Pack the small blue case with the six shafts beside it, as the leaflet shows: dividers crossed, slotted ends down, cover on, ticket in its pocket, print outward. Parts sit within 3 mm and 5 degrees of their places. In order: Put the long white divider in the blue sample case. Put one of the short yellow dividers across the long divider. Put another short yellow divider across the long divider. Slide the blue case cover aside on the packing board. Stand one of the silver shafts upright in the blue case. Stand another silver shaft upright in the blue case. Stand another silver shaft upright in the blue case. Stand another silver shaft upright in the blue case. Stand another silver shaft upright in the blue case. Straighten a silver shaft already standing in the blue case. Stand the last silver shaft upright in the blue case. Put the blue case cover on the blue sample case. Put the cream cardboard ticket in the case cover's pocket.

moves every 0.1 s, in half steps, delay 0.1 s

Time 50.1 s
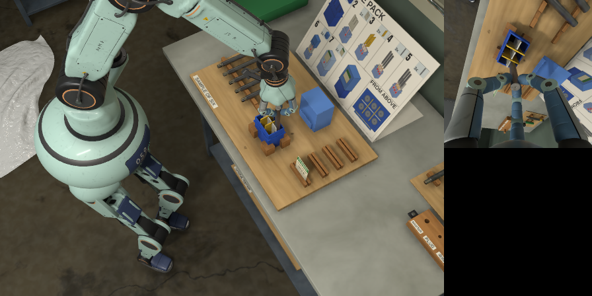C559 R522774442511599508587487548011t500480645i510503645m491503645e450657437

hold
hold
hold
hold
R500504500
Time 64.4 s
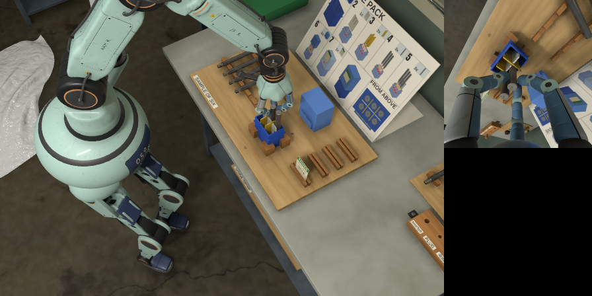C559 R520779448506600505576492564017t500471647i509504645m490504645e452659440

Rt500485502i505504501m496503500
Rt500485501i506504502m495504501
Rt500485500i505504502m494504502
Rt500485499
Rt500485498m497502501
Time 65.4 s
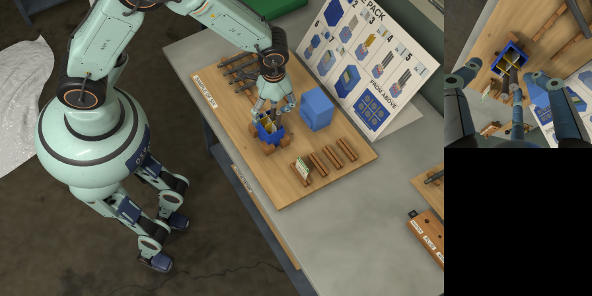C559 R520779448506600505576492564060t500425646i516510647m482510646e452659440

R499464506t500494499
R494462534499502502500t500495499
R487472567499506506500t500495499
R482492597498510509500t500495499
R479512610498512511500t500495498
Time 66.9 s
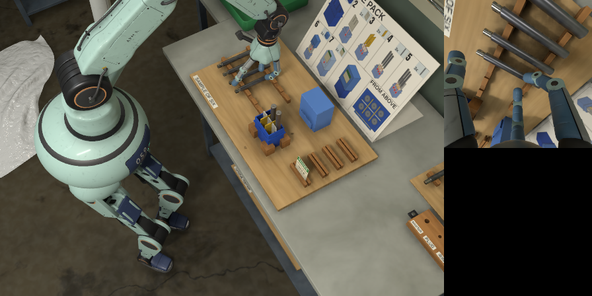C559 R512801497490600501587508549075t500403639i516510647m482510646e467676467

R500500500t500495497
Rt500496497
hold
Rt500498498
Rt500498499
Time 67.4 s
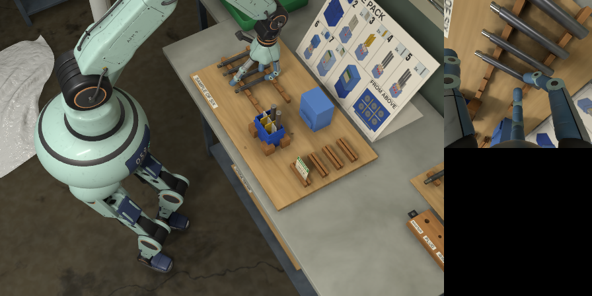C559 R512802497490600500587508549080t500396634i516510647m482510646e467676467

hold
R500504500
R500522500t500502501
R500540500
R502542500
R502534500t500499499
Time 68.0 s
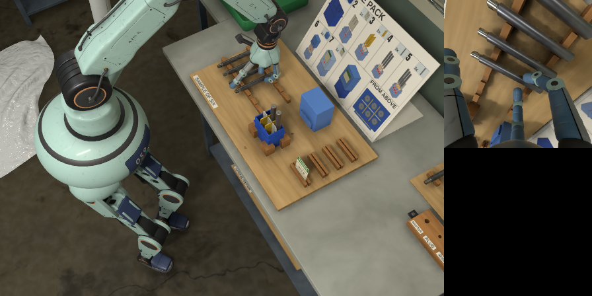C559 R512806497490600500587508549080t500396635i516510647m482510646e469679468

R500520500
hold
Ri504501501
R498502500i506501501
Ri504500501m506497501
Ri496495500
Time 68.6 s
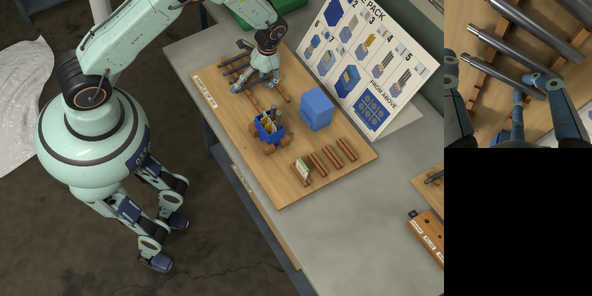C559 R512810497490600501587508549079t500395634i514509646m482510646e471682468

Ri496494500
Ri496494500m506498500
Ri496495500m506498500
Ri494497500m506498500
Ri493499500m507498500
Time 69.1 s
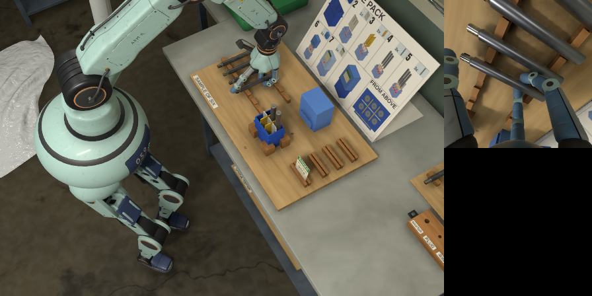C559 R512810497491600501587508549072t500395634i513505647m488506648e471682469

Ri490501498m508497498
Ri486501495m510497496
Ri485503494
Ri487504495
Ri496501497
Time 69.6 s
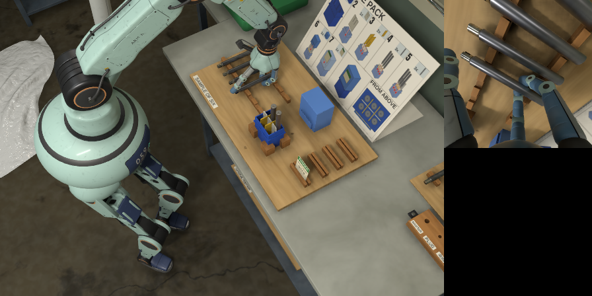C559 R512811497491600500587508549065t500395634i506506647m493504647e471682469

Ri501498499
R500498502499500502500i503497499
R505490505491500512500i502497500
R512480505481498523500m505499498
R512470505477498526500
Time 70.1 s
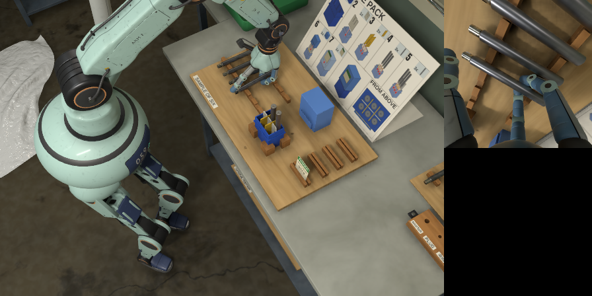C559 R512810497487599498587513549065t500395634i509506647m496503646e472683470

R510466506479500525500
R503476503487500515500
R500492502
Ri498499499
hold
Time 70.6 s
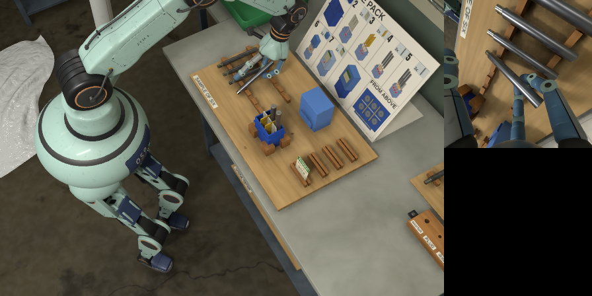C559 R514803498470594484582534546065t500395634i510506648m497503646e475690474

Rm498501499
Rm495502500
hold
Ri497498498m494502501
Ri495498497m494501501
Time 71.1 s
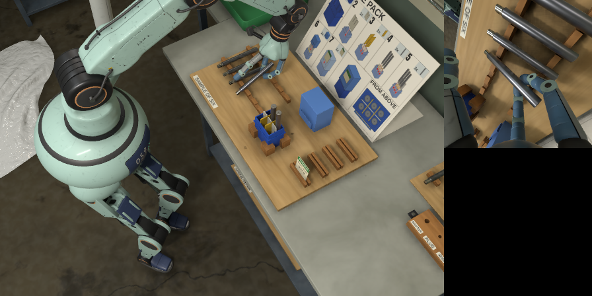C559 R514804498470594484582534546067t500395634i510506648m493505646e475690474

Ri494497497m493501501
Ri495498497
Rm499501500
Ri500499500m505500499
Ri503501502m509500498
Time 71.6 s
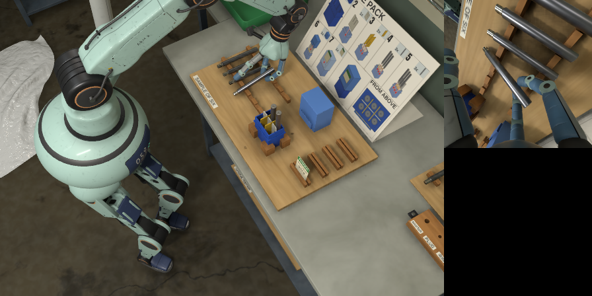C559 R514804498470594484582534546070t500395634i505504645m484507648e475690474

Ri506502503m509501498
Ri507503503m509500498
hold
R500498500t500515509i497499499m498497500
R500484500499500502500t500535513m497497500
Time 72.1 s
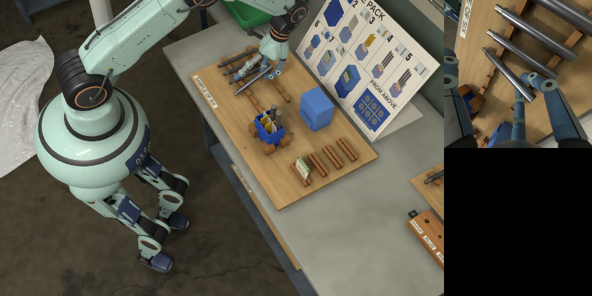C559 R514804498470594484582534546071t500395634i513506649m493509647e475690474

R498470499497500505500
R495462497499500502500t500529505
R493460496501500498500t500523501
R488460493503500493500t500520500
R483460490504500493500t500516500
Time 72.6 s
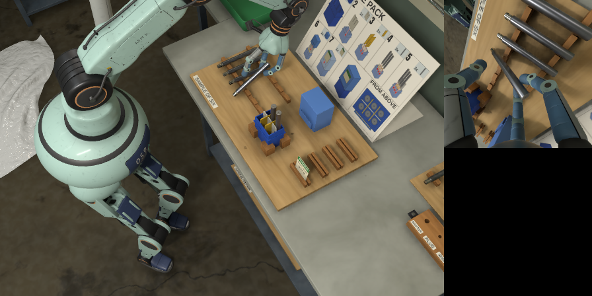C559 R513796497470594483582535546042t500438647i510505648m489506647e472686473

R479460489506500490500t500512499
R476462487507500488500t500512500
R474466486507500486500t500512500
R474472484507500488500t500512500
R472476484507500488500t500513500i499500499
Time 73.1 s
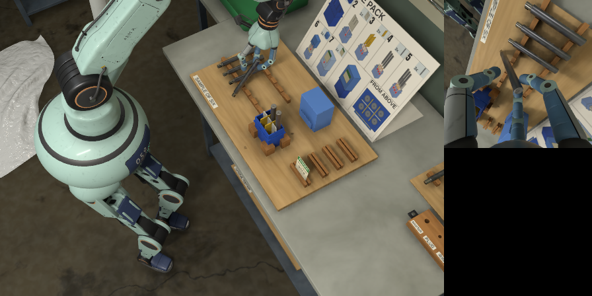C559 R507786494480597489585523547027t500460647i510505648m489506647e462671467

R472480484507500488500t500513499
R474484484506500490500t500513500
R474486486504500493500t500512500
R476490487504500493500t500512500
R479492489504500493500t500501498i494497497m506497497
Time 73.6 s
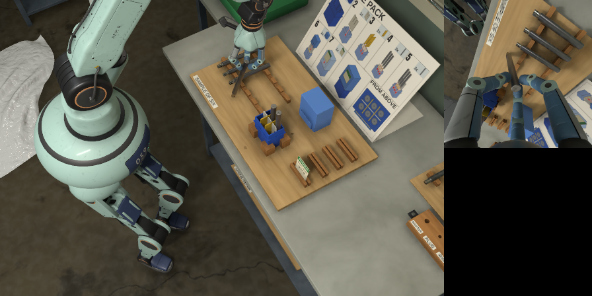C559 R500782490490599495587511549014t500479647i509506647m489506647e452661460

R486494493503502495500t500505495i486491491m514491491
R495498497t500510493i480487486m521486486
Rt500514493m519488487
Rt500514494i487493492m513491491
R500498500t500511495i491496495m509493494
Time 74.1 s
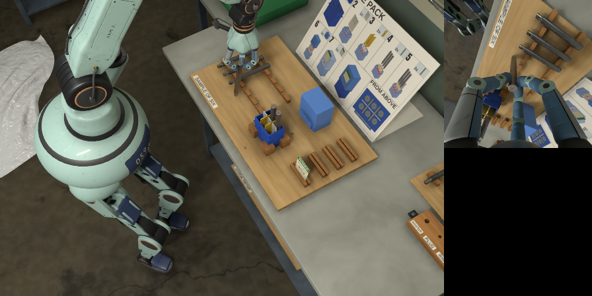C559 R497781488494600497587507548007t500479646i505503644m494505645e448658458

R500482500m509492494
R503462497500498500500i490495494
R519436485502494500500m509491494
R538416469501490498500t500512495i490494494m510490493
R551410455501486498500t500513494i488493492m512489491
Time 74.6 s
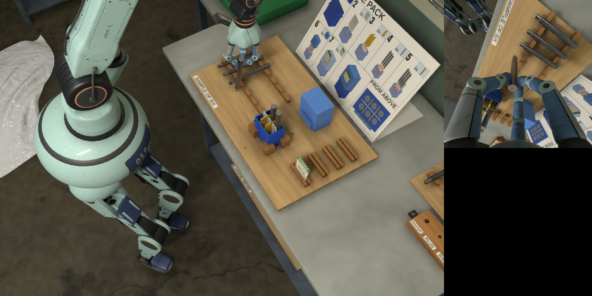C559 R499773487494600498586506550008t500479646i505503645m493505645e445655456

R557416447501484498500t500515493i486492491m514488490
R561428436501482498500t500516492i486491490m514487489
R559448427501482496500
R555472421501482496500
R545492422501484498500
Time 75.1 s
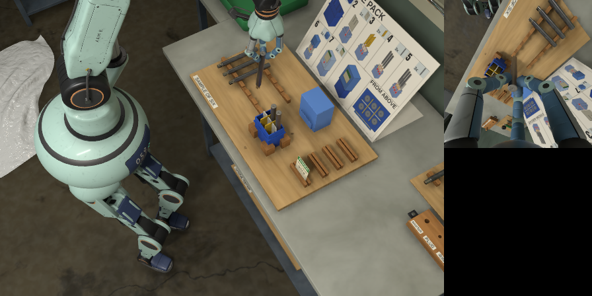C559 R514752471497600499578502563007t500479646i505502645m493505645e442653448

R532502437501488498500
R519502460501492498500
R508500482m513486489
R503500493498500499500
hold
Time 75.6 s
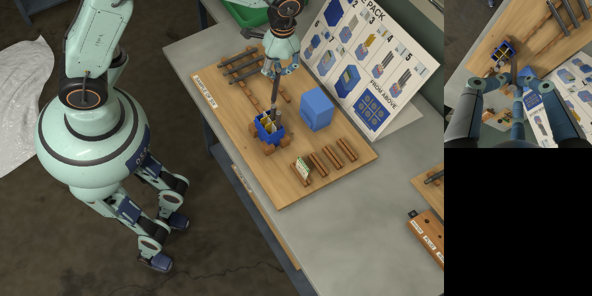C559 R522752457499600501571500570007t500479646i505502645m493504645e445654443

hold
hold
R486500493499500496500i488491491m513485489
R474502488500500492500
R474508486500500492500
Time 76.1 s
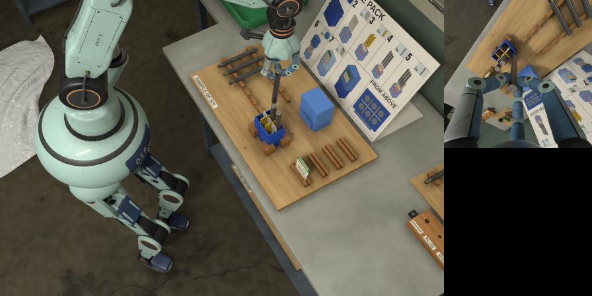C559 R521752457500600500572500570007t500479646i505502645m493504645e443653443

R479520489501500494500
R488532495
R498540499
R499540496
R499538494i489492492m512485489
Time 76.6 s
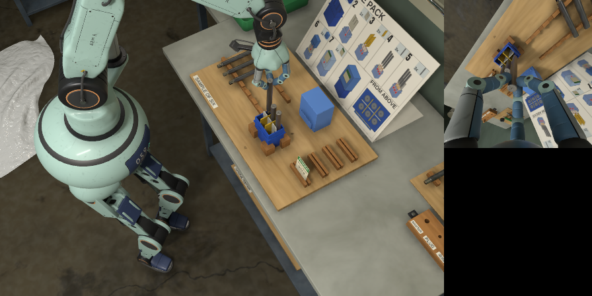C559 R517759454505600501571496570007t500479646i505502645m493504645e441652442

R497554497
R498572500
R500564502
R500546502
R498522500
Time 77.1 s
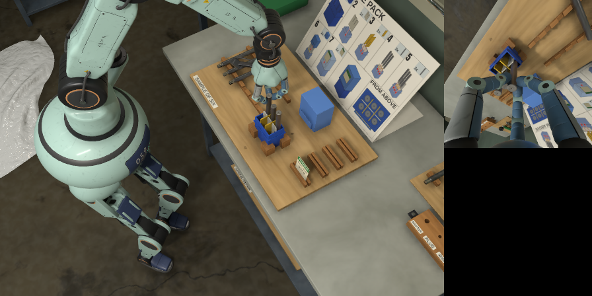C559 R516775454505600501571496570007t500479646i505502645m492504645e448656443

R498506500
Rt500517491i490493493m511484489
hold
hold
R500504500498498500500
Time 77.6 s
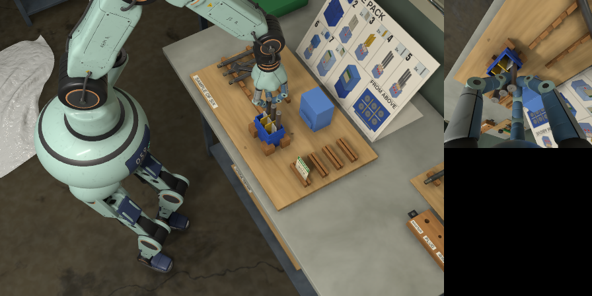C559 R516778454505600501571496570008t500478646i505502645m492503645e450657443

R500510502
R500508502
hold
Ri491493494
hold
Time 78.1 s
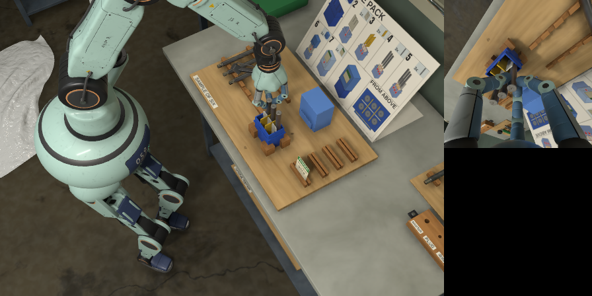C559 R516779454505600500571497571008t500478646i505502645m492503645e451658444

Rt500499499i504503500m498500499
Rt500488502m496502500
Rt500485503i504503500
Rt500485503i504503500m496502500
Rt500485502i506503501m496503500
Rt500485501i506504502m495504501
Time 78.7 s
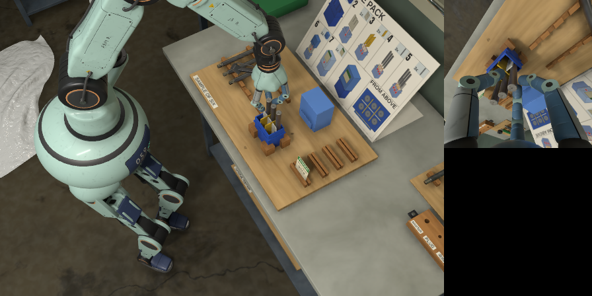C559 R516779454505600500571497571023t500464648i509504644m489505645e451658444

Rt500485500i506504502m494505501
Rt500485499m495503501
Rt500485499m497502501
Rt500485498
Rt500485497
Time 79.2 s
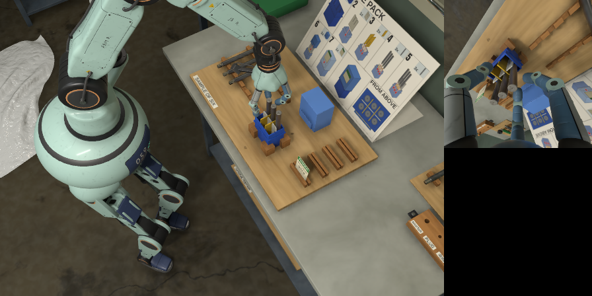C559 R516779454505600500571497571049t500441649i516509646m482510646e451658444

Rt500485496
Rt500489497
R500498500t500492498
R500482500t500495499
R499464504t500496499
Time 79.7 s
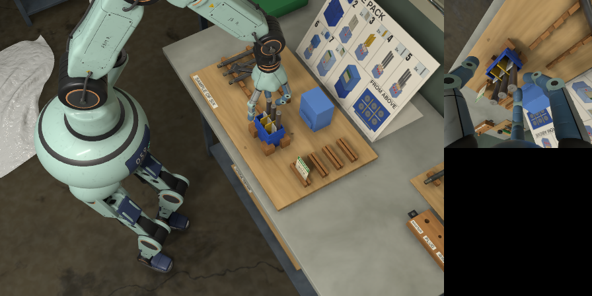C559 R516779454505600500571497571063t500422645i516509646m482510646e451658444

R496462534499506504500t500496499
R492474570500512508500t500496499
R490500597500516510500
R487522612500518510500t500497499
R484544608500518510500t500497499
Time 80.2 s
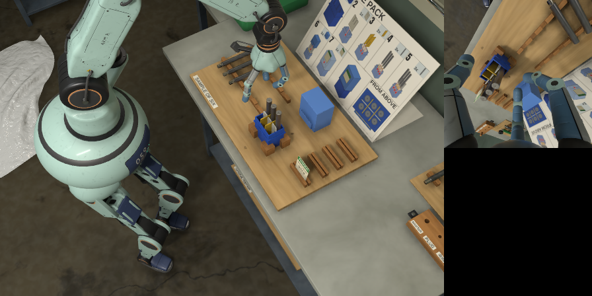C559 R515773467500600499576500565067t500415643i516509646m482510646e450657448

R483560601502516508500
R482572589501512506500t500497500
R480580583501512506500
R482578574503510503500t500497499
R483572568503510503500t500495498
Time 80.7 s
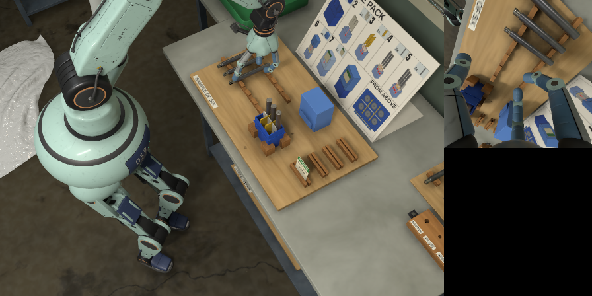C559 R510789494493600499584507553070t500411642i516509646m482510646e460668463

R489554550501508504500t500495498
R493534532t500496498
R497516515t500496498
R497506505t500496498
hold
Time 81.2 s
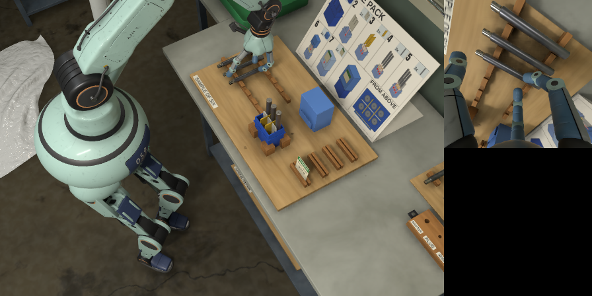C559 R507802506490600500587509549074t500405640i516509646m482510646e465677472

Rt500497498
Rt500496498
hold
Rt500497498
Rt500496497
R500504500t500497498
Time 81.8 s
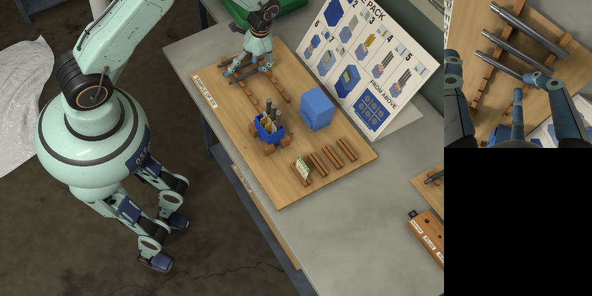C559 R507802506490600500587508549078t500398636i516509646m482510646e465676472

R502522500
R502540500
R500542500t500501501
R500534500
R500518500t500501501
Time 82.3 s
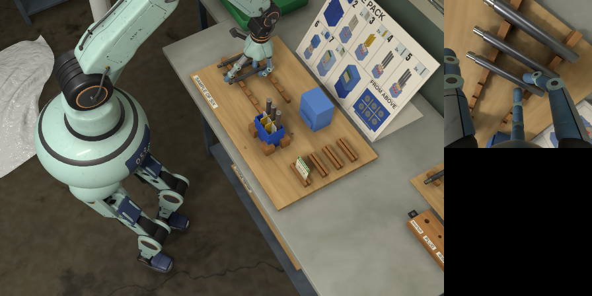C559 R507808506490599500587509549080t500395634i516509646m482510646e468681473

Ri502501501
Rt500501500i505502502
Rt500501500i508503503
Ri505502503m506497501
Rt500498499i495496500
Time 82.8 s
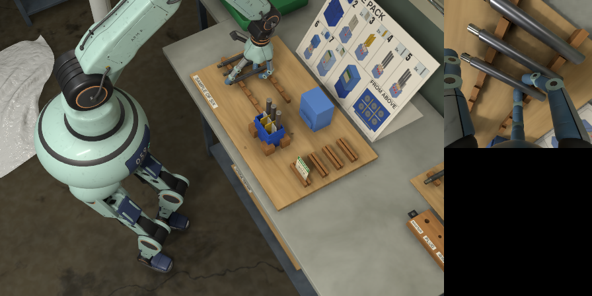C559 R508810506490600501587508549078t500397635i514509646m482510646e469682474

Ri495496501
Ri495496500m507496499
Rt500501501i495496500m506497500
Ri494496499
Ri492496498m506498500
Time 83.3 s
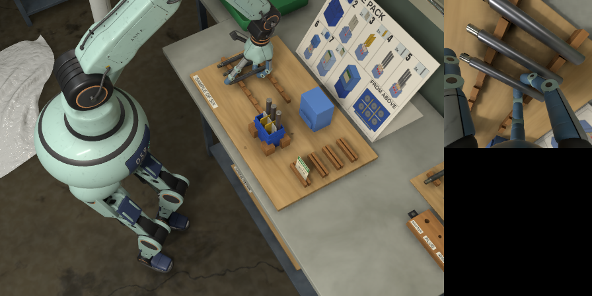C559 R508810506490600500587508549072t500395634i512506648m488506647e469682474

Rt500501500i489497495m508497498
Ri488498494m510496496
Ri489501496
Rt500498499i493502497
Ri498502498m507498497
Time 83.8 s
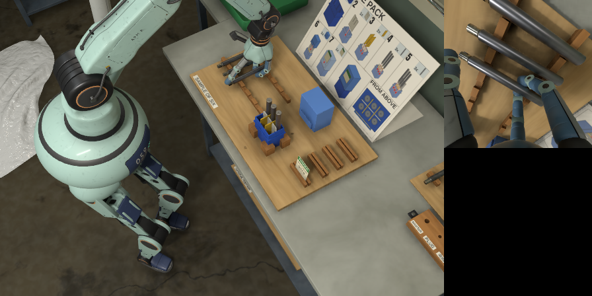C559 R507811506490600500587508549063t500397635i506504646m493504647e469682474

Ri501501499
R500498500499500502500t500501500i502500500
R507490503491500512500
R512480507481500523500
R512470509477500526500t500499499i499500500
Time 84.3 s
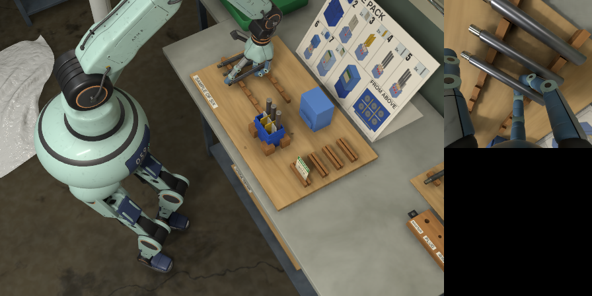C559 R508810506486599497586513549064t500396635i509505647m496503646e470683475

R510464506479498525500t500500501
R504476501489500515500
R500492500497500505500t500499500
Rt500501500
hold
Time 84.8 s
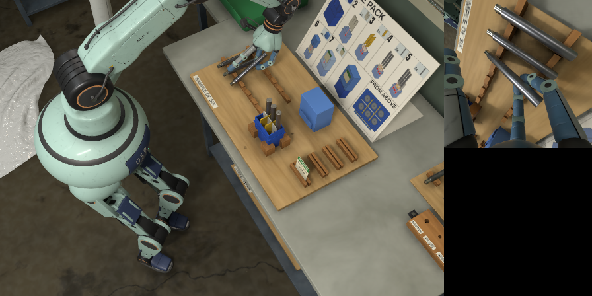C559 R509803507470594484582534546064t500396635i511505648m497503646e473690479

Rt500501500m498502500
Rt500498499m495502501
Rt500499500
Rt500499499i497498498m495502500
Rt500501501i496498497m495502500
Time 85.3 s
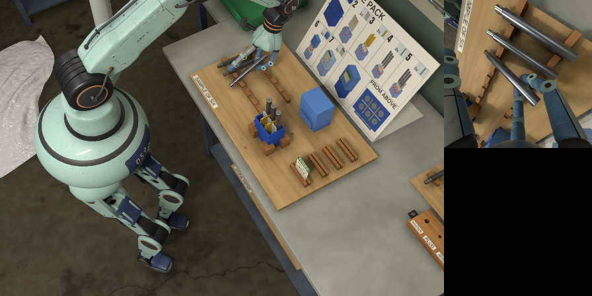C559 R509803507470594484582534546068t500395634i510506648m493505647e473691479

Ri495497497m495502500
Ri495497497m495502500
Rm498500499
Ri499499499m502499499
Ri502500501m506498499
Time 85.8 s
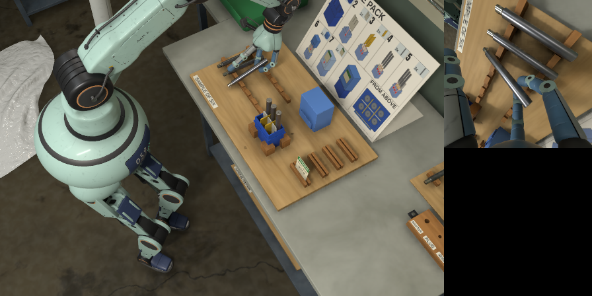C559 R509803507470594484582534546069t500396635i506504645m485508647e473691479

Ri505502503m505499500
Ri505502503m505499500
hold
R500496500t500518509i500501499m501499499
R500484500499500502500t500534511
